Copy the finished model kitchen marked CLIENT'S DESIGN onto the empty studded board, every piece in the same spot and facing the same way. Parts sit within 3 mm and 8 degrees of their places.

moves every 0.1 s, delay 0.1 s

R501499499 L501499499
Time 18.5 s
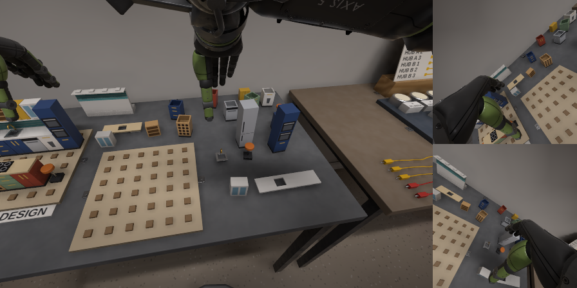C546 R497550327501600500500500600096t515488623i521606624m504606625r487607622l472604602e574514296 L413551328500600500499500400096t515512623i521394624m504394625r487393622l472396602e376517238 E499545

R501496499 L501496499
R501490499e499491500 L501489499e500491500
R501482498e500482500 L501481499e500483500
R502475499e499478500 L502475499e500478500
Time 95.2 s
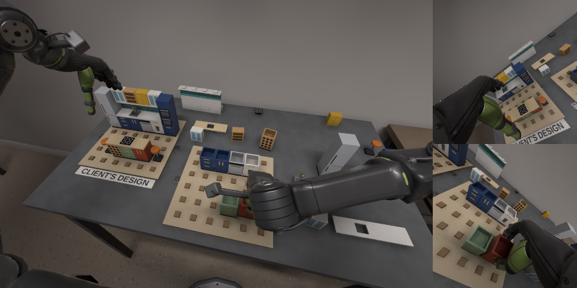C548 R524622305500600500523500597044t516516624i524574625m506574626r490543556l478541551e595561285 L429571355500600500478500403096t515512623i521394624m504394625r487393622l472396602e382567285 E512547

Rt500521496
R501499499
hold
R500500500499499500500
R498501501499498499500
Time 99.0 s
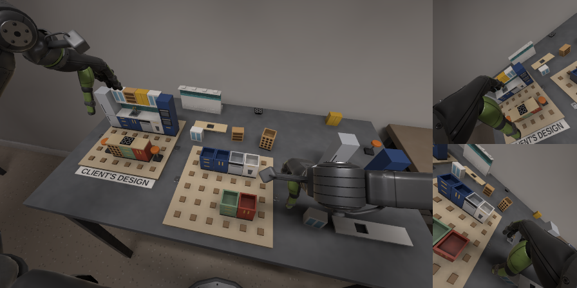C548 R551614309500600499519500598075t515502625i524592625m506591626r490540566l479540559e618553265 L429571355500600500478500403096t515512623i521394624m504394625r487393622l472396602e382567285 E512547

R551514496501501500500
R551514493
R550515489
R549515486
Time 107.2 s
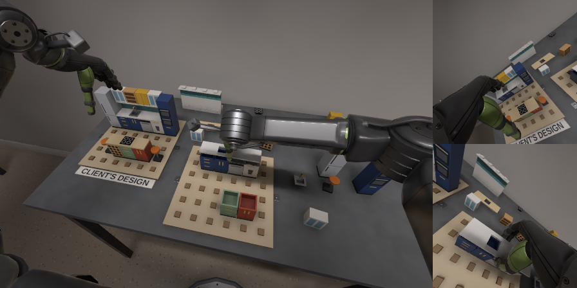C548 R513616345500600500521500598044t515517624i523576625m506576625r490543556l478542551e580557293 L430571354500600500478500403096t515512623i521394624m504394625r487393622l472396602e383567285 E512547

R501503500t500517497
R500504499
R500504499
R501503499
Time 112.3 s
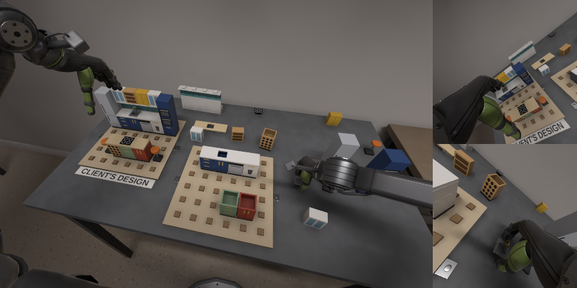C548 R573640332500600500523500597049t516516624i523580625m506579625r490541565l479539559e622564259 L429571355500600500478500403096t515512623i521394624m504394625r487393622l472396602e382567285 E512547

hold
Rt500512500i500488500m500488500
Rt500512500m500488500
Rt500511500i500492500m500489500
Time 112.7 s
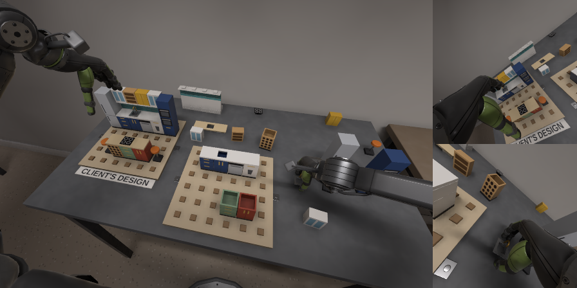C548 R573640332500600500523500597047t515516625i524577626m506578625r490541566l479539560e622564258 L429571355500600500478500403096t515512623i521394624m504394625r487393622l472396602e382567285 E512547

Rt500503499i500499499m500500499r500500499l500500499
Rt500506498i500499499m500500499r500500497l500500497
hold
Rt500507499i499495500m500496499r500500497
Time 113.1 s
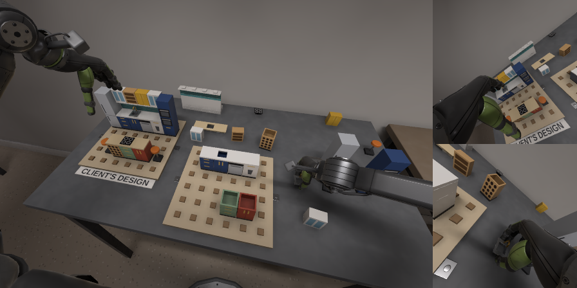C548 R573640332500600500523500597036t515522625i524572625m506572625r490541565l478539558e622564258 L429571355500600500478500403096t515512623i521394624m504394625r487393622l472396602e382567285 E512547

Rm500495499r500500497l501501498
hold
Rt501507499r500500497l501501498
hold
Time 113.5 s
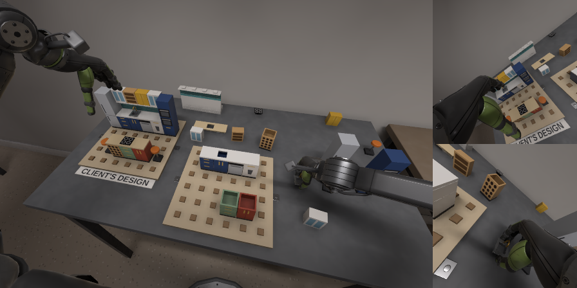C548 R573640332500600500523500597035t515522625i523571626m506571625r490541561l479540555e622564258 L429571355500600500478500403096t515512623i521394624m504394625r487393622l472396602e382567285 E512547

R500493499
R500482499i500496499r500501499l500500499
R496469500
R490458501
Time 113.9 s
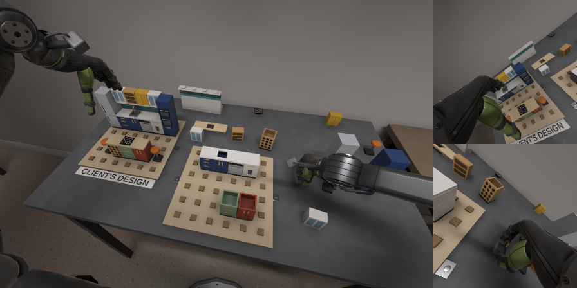C548 R573635332500600500523500597035t515521625i524570626m506571625r490541560l479541554e622563258 L429571355500600500478500403096t515512623i521394624m504394625r487393622l472396602e382567285 E512547

R481456503
R470461505
R462469507
R457477509
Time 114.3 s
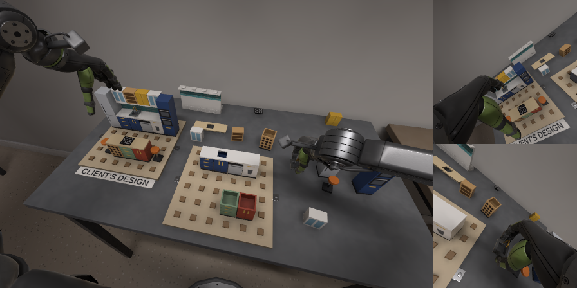C548 R562618334500600500523500597035t515521625i524570626m506571625r490541559l479541554e620556263 L429571355500600500478500403096t515512623i521394624m504394625r487393622l472396602e382567285 E512547

R453484509
R451490509500499501500e465494533
R452494510
R452495509
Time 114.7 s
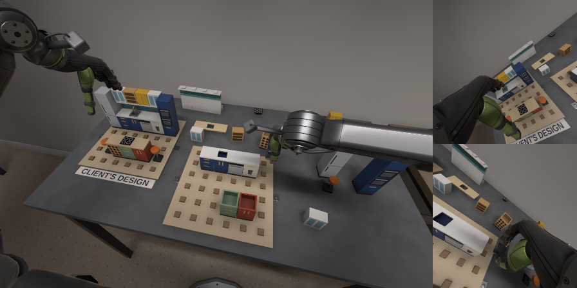C548 R542612339500600500522500598035t515521625i524570626m506571625r490541559l479541554e607552277 L429571355500600500478500403096t515512623i521394624m504394625r487393622l472396602e382567285 E512547

R451496509
R451497510
R453499509
R456501508
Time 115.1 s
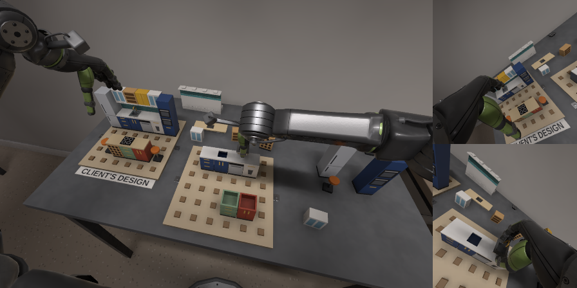C548 R520611344500600500522500598035t515521625i524570626m506571625r490541559l479541554e589552289 L429571354500600500478500403096t515512623i521394624m504394625r487393622l472396602e383567285 E512547

R465506506
R480512503
R492511501
R498505500
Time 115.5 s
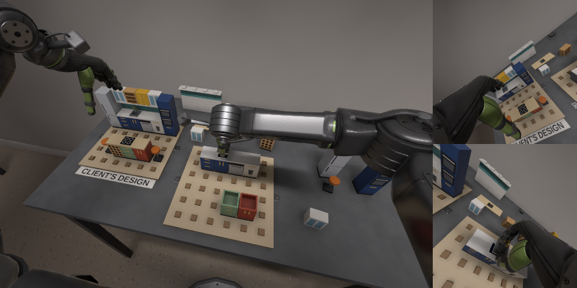C548 R507615347500600500522500598035t515521625i524570626m506571625r490541559l479541554e575555294 L430571354500600500478500403096t515512623i521394624m504394625r487393622l472396602e383567285 E512547

R501500499
hold
hold
R501500499
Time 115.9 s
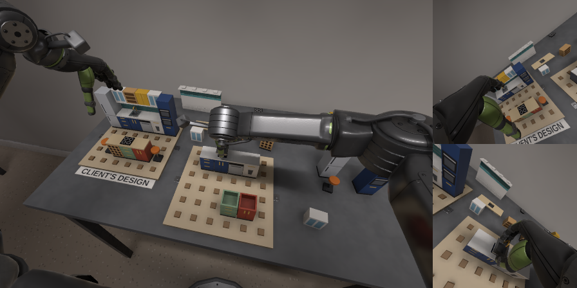C548 R506616347500600500522500598035t515521625i524570626m506571625r490541559l479541554e574555295 L430571354500600500478500403096t515512623i521394624m504394625r487393622l472396602e383567285 E512547

R502502499501501501500
R503503499501501502500
R502504499
R501504499
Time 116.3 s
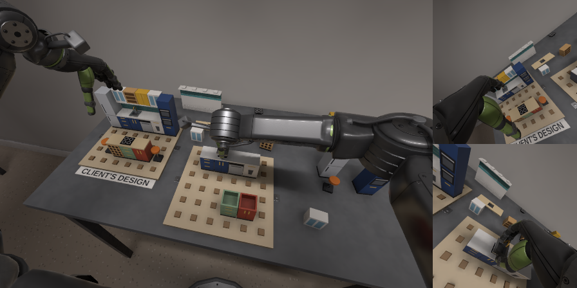C548 R507617347498600501523499597035t515521625i524570626m506571625r490541559l479541554e575556294 L430571354500600500478500403096t515512623i521394624m504394625r487393622l472396602e383567285 E512547

R501504498
R501504498
R501504499t502508499m500497500
R501504499
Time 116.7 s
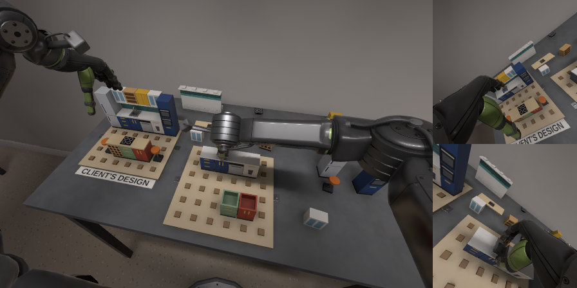C548 R507619347498600501523499597035t515521625i524570626m506571625r490541559l479541554e575558294 L430571354500600500478500403096t515512623i521394624m504394625r487393622l472396602e383567285 E512547

R501505499
R501499498
hold
hold
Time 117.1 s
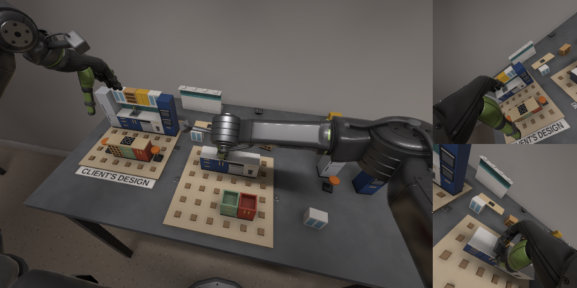C548 R507620347498600501523499597035t516521625i524570626m506571626r490541559l479541554e575558295 L430571355500600500478500403096t515512623i521394624m504394625r487393622l472396602e383567285 E512547

hold
hold
hold
R500498498t500505499i500497499m500499499
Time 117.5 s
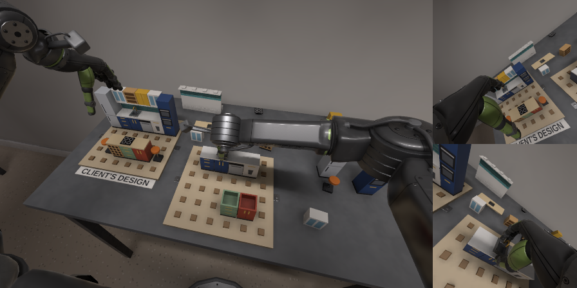C548 R507620347498600501523499597035t516521625i524571626m506571626r490541559l479541554e575558294 L430571354500600500478500403096t515512623i521394624m504394625r487393622l472396602e383567285 E512547

Rt500502500i500499500m500499500
R500498499t500499500i500501500m500501500
R501498499t500496500i500503500m500503500
Rt500495500i500506500m500506500
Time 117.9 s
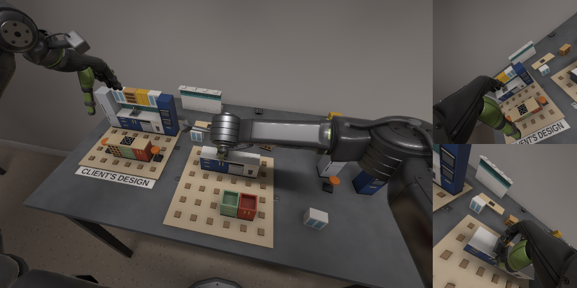C548 R507620347498600501523499597037t516520625i524572626m507572626r490541559l479541554e575558294 L430571354500600500478500403096t515512623i521394624m504394625r487393622l472396602e383567285 E512547

Rt500494500i500507500m500506500r500500502l500500502
Rt499497500i500504500r500500503l500500503
Rt499499500r500500504
R501497499t499496500i500504500m500505500
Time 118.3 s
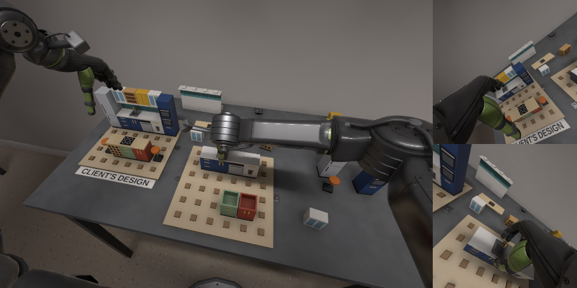C548 R507619347498600501523499597049t516515625i524578626m507578626r490541562l478541556e575558294 L430571354500600500478500403096t515512623i521394624m504394625r487393622l472396602e383567285 E512547

R503490500t500485500i500516500m500516500r500500502l500500502
R506484502t500478499i499520500m500523499r500500502
R516485509501502500500t500482499m500518499
R527491516500503500500i500508499r500499501l500499501
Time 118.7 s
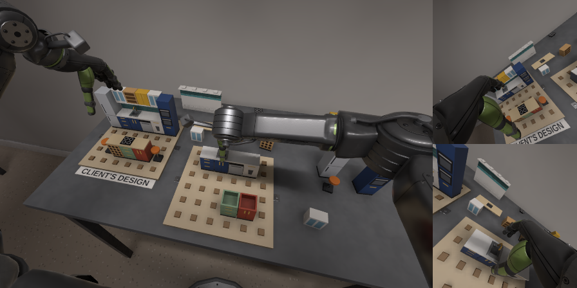C548 R509615348498600501523499597083t515498625i524595626m507597626r490541565l478541558e576556294 L430571354500600500478500403096t515512623i521394624m504394625r487393622l472396602e383567285 E512547

R536497521500504500500i500504500r500499501
R540501524500505500500
R541504525500506499500i500501500l501499501
R540505524500507499500
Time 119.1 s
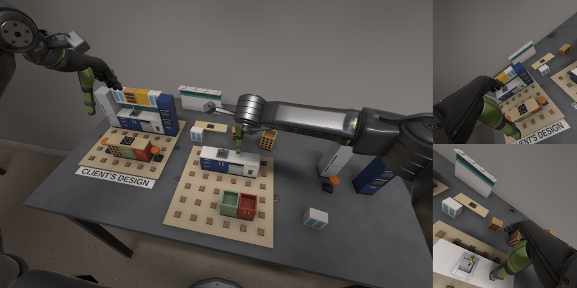C548 R524615358499600501530499595095t515492624i523602626m507602625r490540566l478540559e583555292 L430571354500600500478500403096t515512623i521394624m504394625r487393622l472396602e383567285 E512547

R540505524500507500500
R540505524500506500500
R540505523500505499500
R537505522500505499500
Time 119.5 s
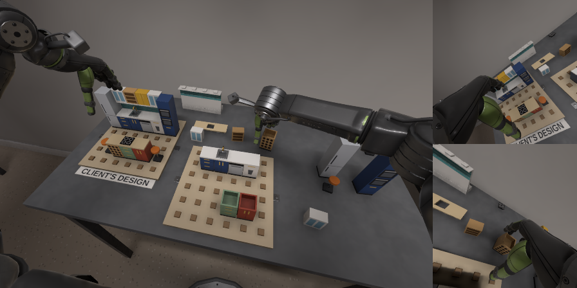C548 R542618369500600500539500592095t515492624i524601625m507602625r490540566l479539560e587556290 L429571354500600500478500403096t515512623i521394624m504394625r487393622l472396602e383567285 E512547

R529503517
R520501511501502500500
R511500505
hold
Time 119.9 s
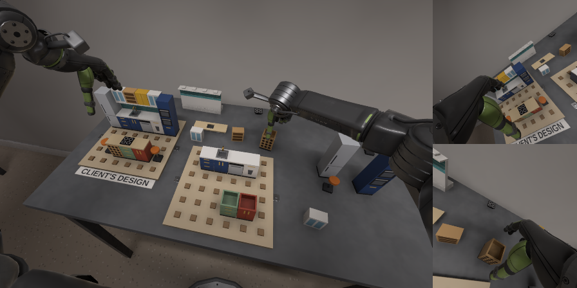C548 R553619376500600500543500590095t515492624i524601625m507602625r490540566l479539560e587557290 L429571354500600500478500403096t515512623i521394624m504394625r487393622l472396602e382567284 E512547

hold
hold
hold
R499507498t500513500i500488500m500487500
R498516497500499499500
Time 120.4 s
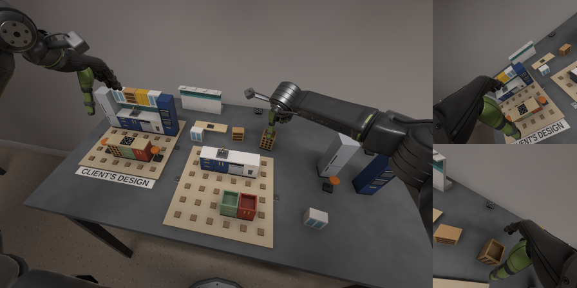C548 R554620377500600500543500590094t515492624i524601626m507601625r490540566l479539560e587558290 L429571354500600500478500403096t515512623i521394624m504394625r487393622l472396602e382567285 E512547

R499519498t500512500i500490499m500487500
R501516499t500512500i500490500m500488501
R501512498t500513500i500488500m500488500
R501507498t500512500i500488500m500488500
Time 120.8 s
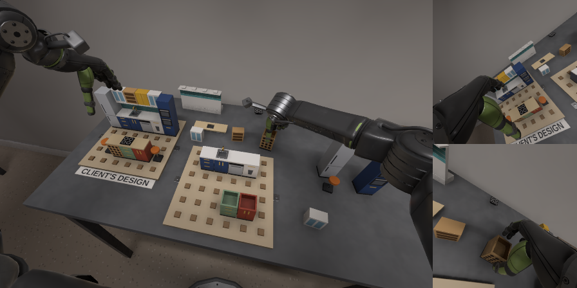C548 R553628376501600500542500591060t515510625i523585625m507583626r490540566l479539560e586561290 L429571354500600500478500403096t515512623i521394624m504394625r487393622l472396602e382567284 E512547

R501502499t500509500i500490500m500495500
Rt500497500i500495500m499500500
Rt500503499i500499499m500498499
Rt501511498i500496499m500494498r500500498l500501498
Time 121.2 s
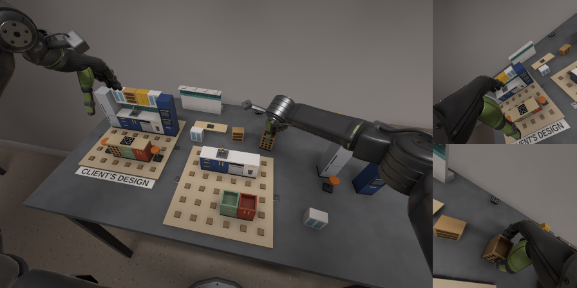C548 R553629376501600500542499591047t515515625i524576626m506577625r490540566l479539560e585563290 L429571354500600500478500403096t515512623i521394624m504394625r487393622l472396602e382567285 E512547

Rt502521497i499493499m500491498r500500497l501500497
Rt502520497i499492499m500491498l501500497
R501497499t501520496i499489498m499489497r500500497l501500497
R501487499r500500497
R501473499l500500498
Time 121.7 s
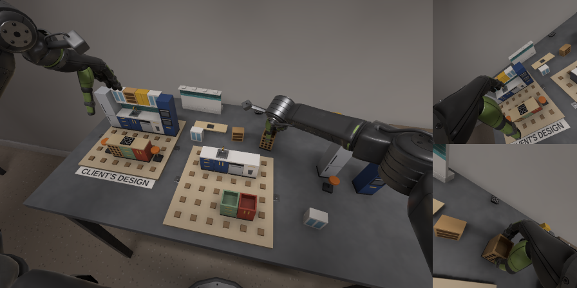C548 R553629376501600500542499591044t515518624i524576625m506576625r490540563l479539556e585563290 L429571354500600500478500403096t515512623i521394624m504394625r487393622l472396602e382567285 E512547

R501459498t501520496m500489498r500500497l500500498
R500452497
R496453493r500501497l500501498
R490460487
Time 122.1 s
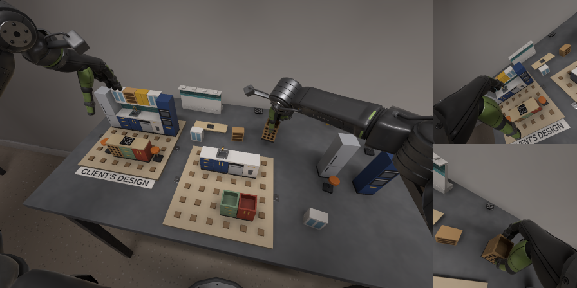C548 R553614376501600500542499591044t515517624i524576625m506576625r491540559l479539554e588554290 L429571354500600500478500403096t515512623i521394624m504394625r487393622l472396602e382567284 E512547

R481475476499498500500
R472488466499497500500i499490499r499501499l500501499
R468495460500497501500
R467495459500496501500
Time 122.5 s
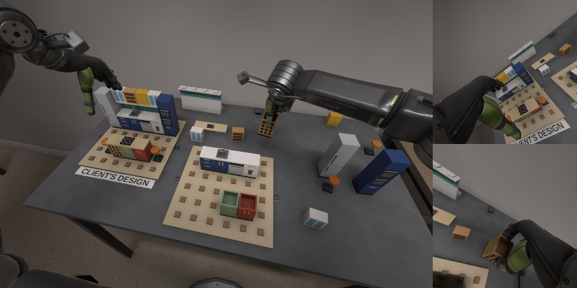C548 R544602367501600500540500592044t515517624i524575625m506576625r490541557l479541552e590547288 L429571354500600500478500403096t515512623i521394624m504394625r487393622l472396602e382567284 E512547

R467495459500496500500r500501499l500501499
R466496459499496500500e494501503
R466497459499495500500e489500505
R466497459499495500500e486498506
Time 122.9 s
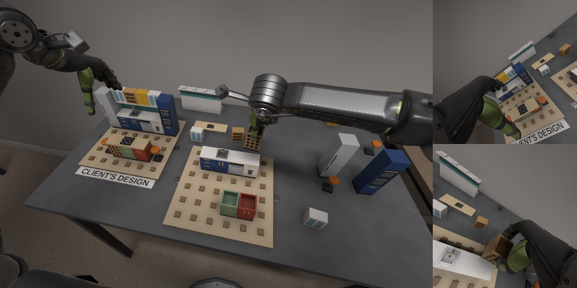C548 R530600349501600501535499594044t515517624i524575626m506576625r490542556l478542551e590546289 L429571354500600500478500403096t515512623i521394624m504394625r487393622l472396602e382567285 E512547

R466496459499495501500
R467495459500496501500
R467496459500496500500
R467496460499496500500
